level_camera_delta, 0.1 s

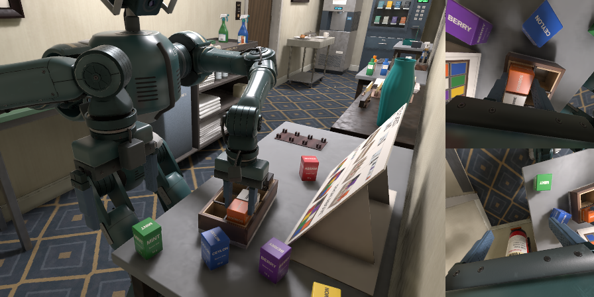R -154 297 405, 1 100 -1, 55 0 84, 110. L 48 428 573, 1 100 -1, -90 1 44, 46. Base. Camera 516, 1 44 90, 100 -2 0

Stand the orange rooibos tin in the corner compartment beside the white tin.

R500500500 L500505500500500500495 B500500500
